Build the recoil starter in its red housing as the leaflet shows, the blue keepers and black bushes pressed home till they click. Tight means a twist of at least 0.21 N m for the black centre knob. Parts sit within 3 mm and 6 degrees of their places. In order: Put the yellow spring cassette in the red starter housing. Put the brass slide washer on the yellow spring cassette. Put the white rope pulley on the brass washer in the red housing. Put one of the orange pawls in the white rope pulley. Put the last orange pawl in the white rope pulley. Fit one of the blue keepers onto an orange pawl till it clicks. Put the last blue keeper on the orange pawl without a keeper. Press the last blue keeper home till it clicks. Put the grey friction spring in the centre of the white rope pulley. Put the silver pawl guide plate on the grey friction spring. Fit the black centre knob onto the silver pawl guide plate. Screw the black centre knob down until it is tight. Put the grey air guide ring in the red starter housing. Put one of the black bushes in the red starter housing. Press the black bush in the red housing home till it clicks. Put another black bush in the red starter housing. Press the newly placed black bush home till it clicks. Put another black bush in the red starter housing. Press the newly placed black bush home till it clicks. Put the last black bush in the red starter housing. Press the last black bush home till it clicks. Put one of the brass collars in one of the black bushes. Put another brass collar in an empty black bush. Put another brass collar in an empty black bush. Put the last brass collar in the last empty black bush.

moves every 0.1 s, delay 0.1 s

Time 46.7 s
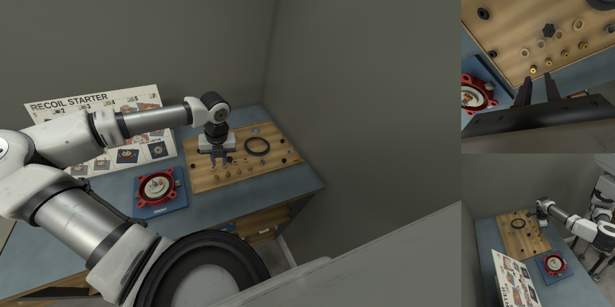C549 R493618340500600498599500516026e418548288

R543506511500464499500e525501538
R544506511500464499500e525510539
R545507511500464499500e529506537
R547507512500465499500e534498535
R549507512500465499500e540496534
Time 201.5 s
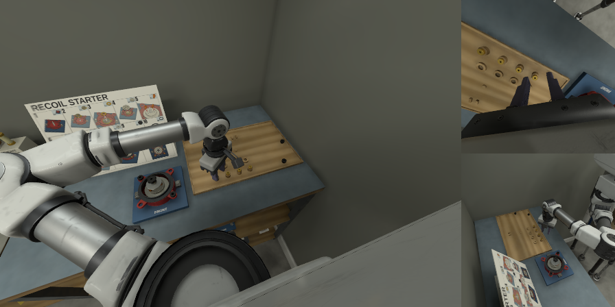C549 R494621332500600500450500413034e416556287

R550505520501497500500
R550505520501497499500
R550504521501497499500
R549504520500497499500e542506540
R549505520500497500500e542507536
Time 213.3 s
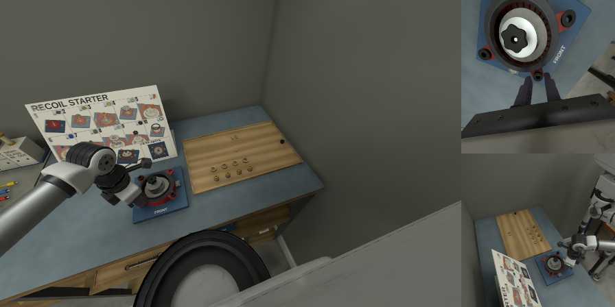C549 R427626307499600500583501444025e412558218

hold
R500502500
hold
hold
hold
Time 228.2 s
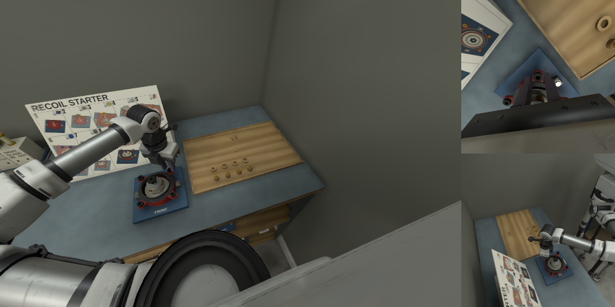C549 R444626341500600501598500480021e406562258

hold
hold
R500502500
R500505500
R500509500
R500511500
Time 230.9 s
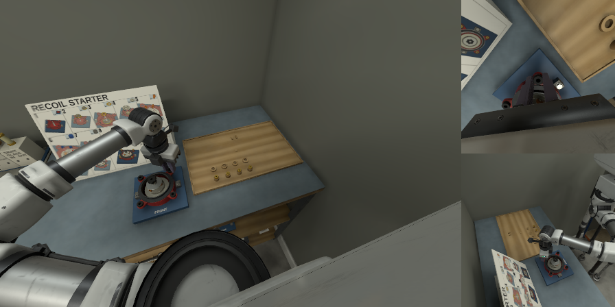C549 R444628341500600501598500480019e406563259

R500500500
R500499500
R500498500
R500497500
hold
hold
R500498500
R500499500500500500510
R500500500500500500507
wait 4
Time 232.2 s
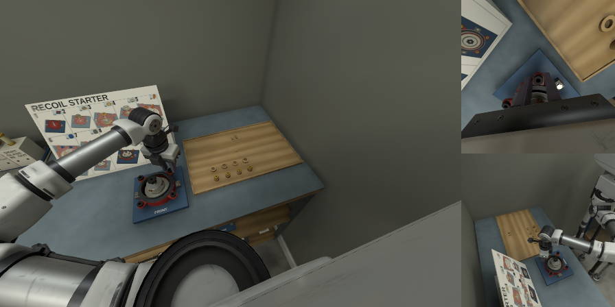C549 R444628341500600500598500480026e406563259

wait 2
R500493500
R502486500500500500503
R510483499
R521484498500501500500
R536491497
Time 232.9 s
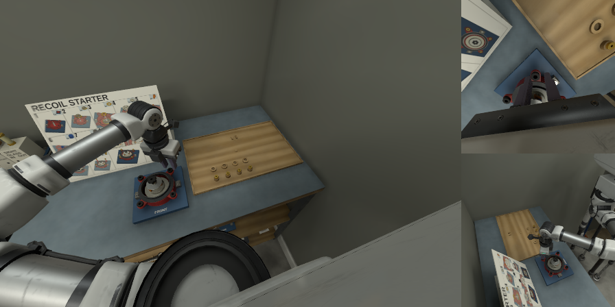C549 R447622341500600501598500480026e407560259

R547499497500501500500
R552506496500502499500
R552510496500502499500
R549512497
R543513497500501500500e509506533
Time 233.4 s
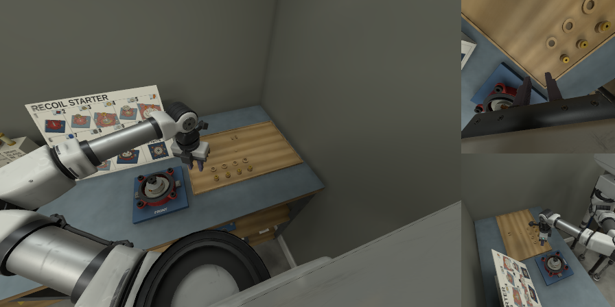C549 R473624339500600501597500477029e410557272

R534514498
R525514498500501499500
R514511499
R506508499
R502504500
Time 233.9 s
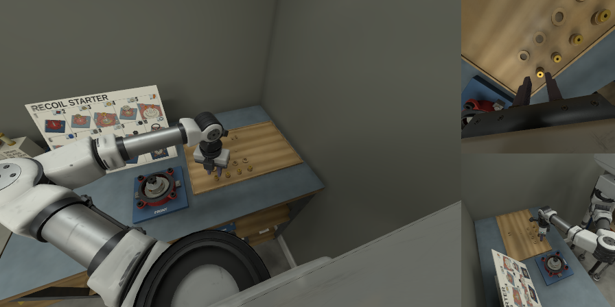C549 R487630338500600501597500476029e414560285

hold
hold
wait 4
R501505500
R502510499
R502511499
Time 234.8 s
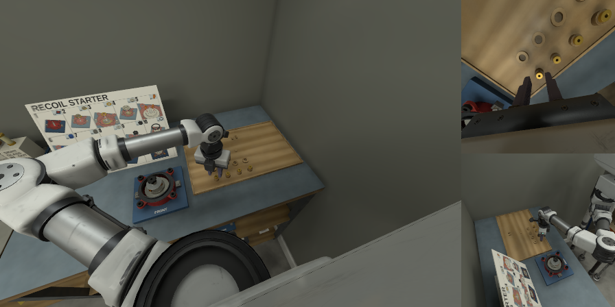C549 R487632338500600501597500476029e414561286

R500510500
R500506500
hold
hold
R500500500500500500471
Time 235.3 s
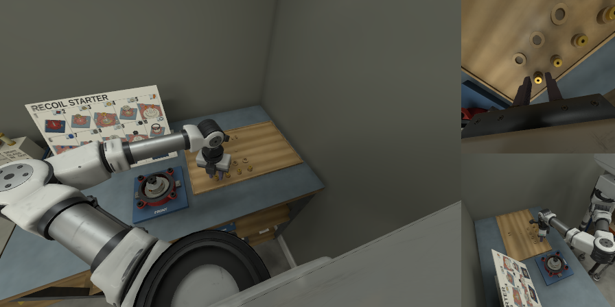C549 R488636337500600501597500476029e414563286

hold
hold
hold
hold
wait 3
R500494500
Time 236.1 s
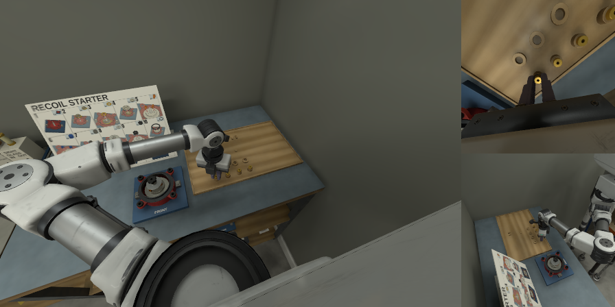C549 R488636337501600501597500476014e414563286

R499488500
R497481500
R492477500
R479476501
R465478502499499500500
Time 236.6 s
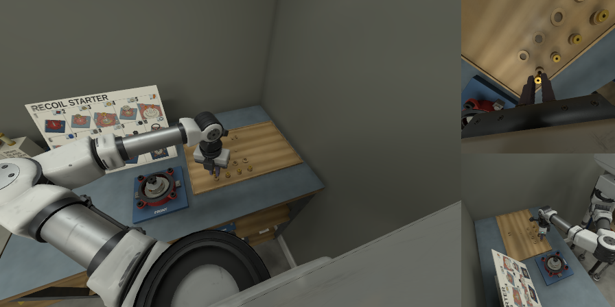C549 R486628338500600501597500476014e413559284

R457482503
R453485503500499501500
R451488503500498501500
R452490503
R456494502500499500500
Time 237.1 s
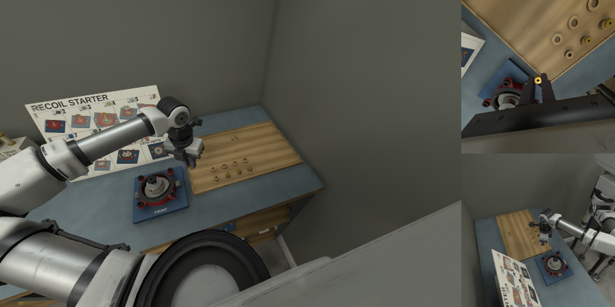C549 R463619339500600500598500478014e409556267

R461499502
R470506502500499501500e497509489
R480511502
R490511501
R497508500
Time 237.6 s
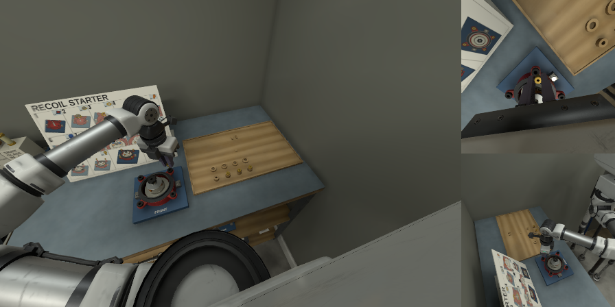C549 R445620340500600500598500479014e407560258

R500505500
hold
hold
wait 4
R501501500
R501502500
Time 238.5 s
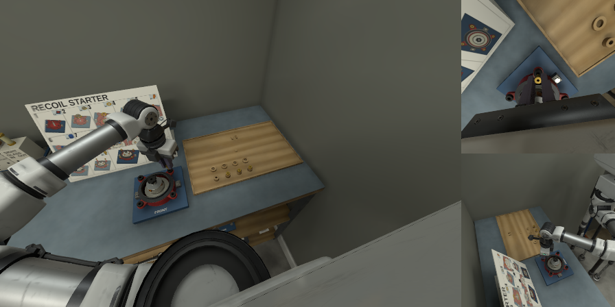C549 R444622340500600500598500479014e407561258

R500503500
R500504500
R500505500
R500505500
R500503500
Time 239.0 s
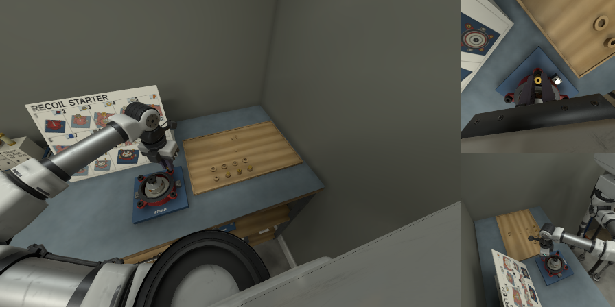C549 R444624340500600500598500480014e407562258

hold
hold
R500505500
R500508500
R500506500
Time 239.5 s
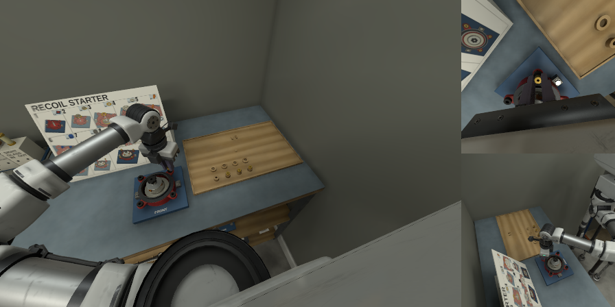C549 R444625341500600500598500480014e406562258

R500502500500500500510
R500501500500500500508
hold
hold
hold
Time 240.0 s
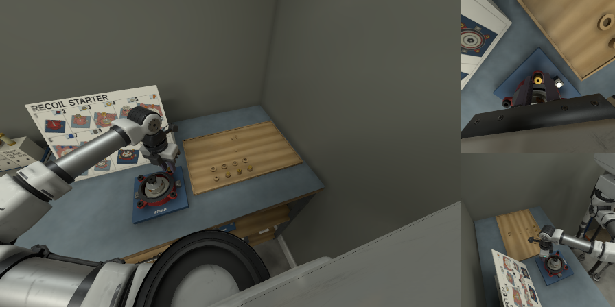C549 R444627340500600500598500480024e406563258

hold
hold
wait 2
R501492500
R503484500500500500508
R514481500
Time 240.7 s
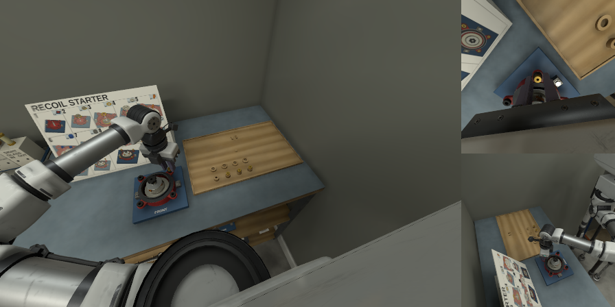C549 R444625341500600500598500480022e406562258

R528484501
R541492501500501500500
R548501501
R552506501500501499500
R552508501500501499500
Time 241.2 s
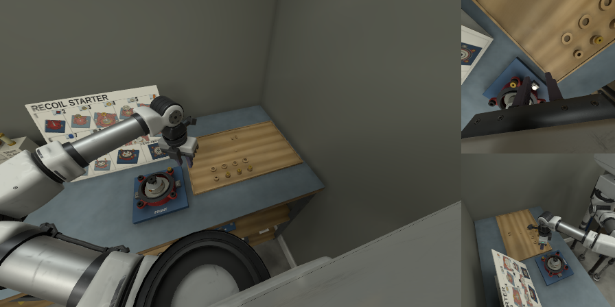C549 R463620341500600500598500479030e409557267

R551509501500501500500
R550510501500502500500
R546511501
R540511501
R532512501e511510527
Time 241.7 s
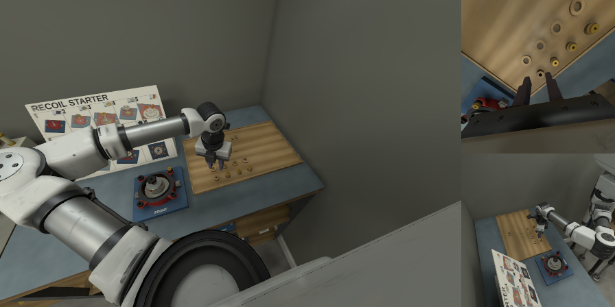C549 R490626341499600500597501476030e416557288

R523513500500501499500e508510519
R513511500
R506508500
hold
hold
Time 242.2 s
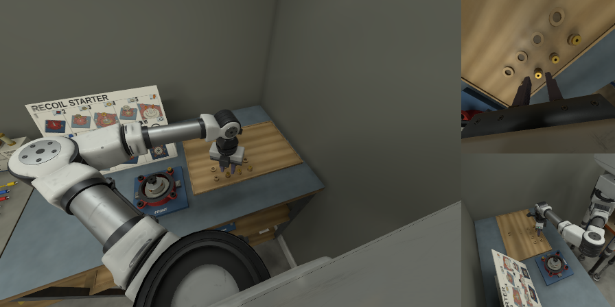C549 R499631341500600500597500476030e420560298

R500500500
hold
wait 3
R500505500
R500509500
R500510500
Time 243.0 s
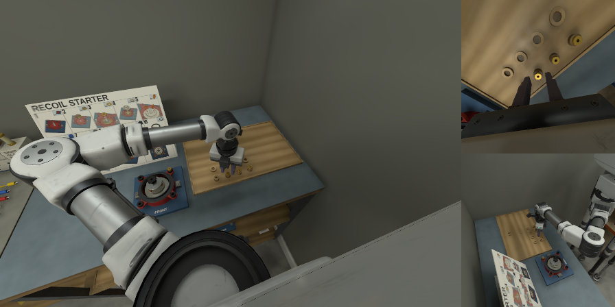C549 R499633341500600500597500475030e420561298

R500509500
R499506500
hold
R500500500
R500500500500500500471
hold
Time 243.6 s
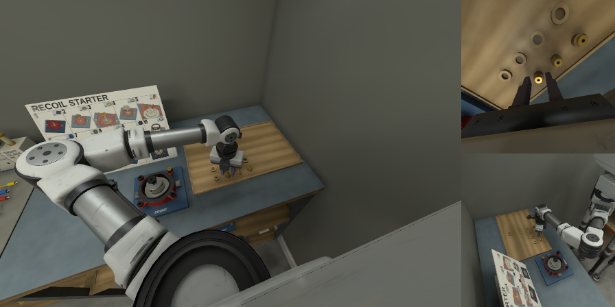C549 R499636341500600500597500475030e420563298

hold
hold
hold
hold
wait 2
R500494500
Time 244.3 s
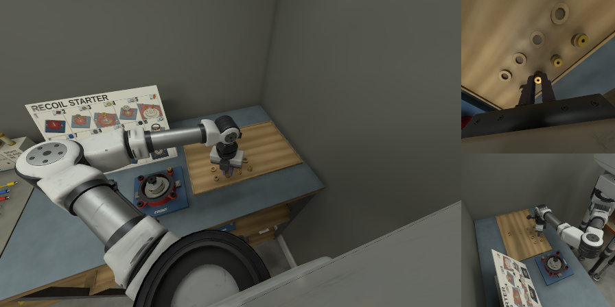C549 R499636341500600500597500475014e420563298

R500488500
R497481499
R492477496
R479477490500499500500
R466480484
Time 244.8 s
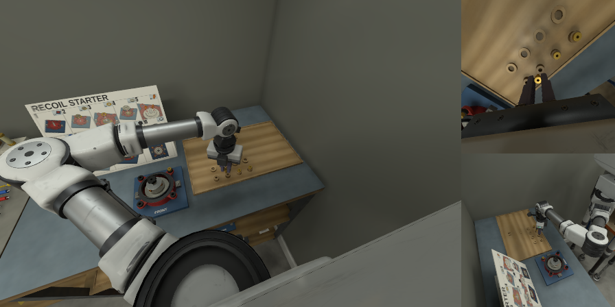C549 R496627340500600500597500475014e419559295

R458484479
R455488478
R455492478500499501500e484503445
R454493478
R454493478499499500500
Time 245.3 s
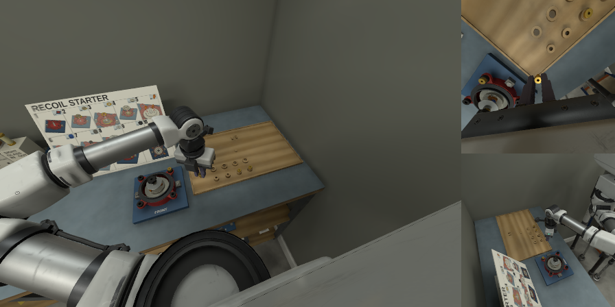C549 R473620329500600501597500477014e409557268

R454493477499499500500
R454493478
R454493478500499501500
R453494478
R454495478
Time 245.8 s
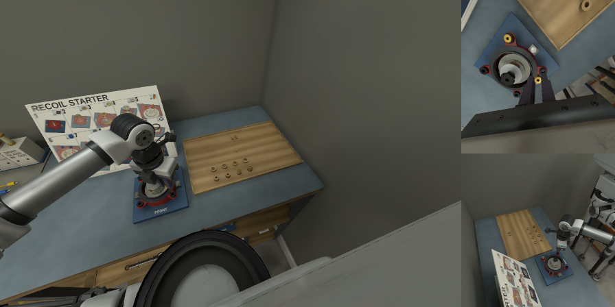C549 R447616317500600501598500479014e407559238

R458499479499499500500
R463504482
R473511487500499501500
R483515492
R492514496
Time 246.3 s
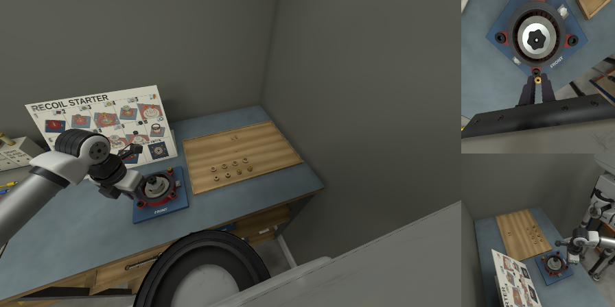C549 R428618308500600501598500480014e411563219

R498510499
Re499507500
hold
hold
hold
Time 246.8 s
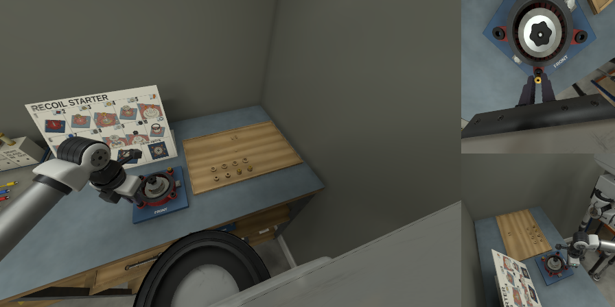C549 R427621307500600501598500480014e411566218

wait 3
R500502501
R500504501
R501504500
R501504500
R500505500
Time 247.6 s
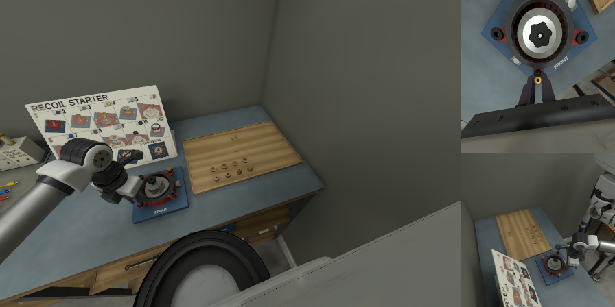C549 R427623307500600501598500480014e411567218

R500505500
R500503500
hold
hold
R500504500
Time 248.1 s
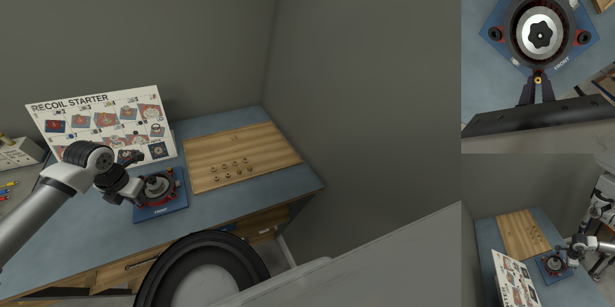C549 R427625307500600501598500480014e411568218

R500508500
R500506500
R500502500500500500510
R500501500500500500508
hold
hold
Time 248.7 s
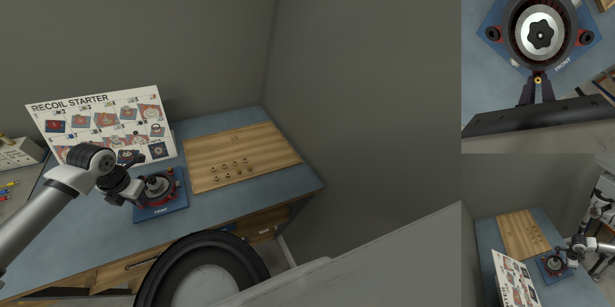C549 R427627307500600501598500480014e411568218

hold
hold
hold
hold
R501492500500500500508
R503484501
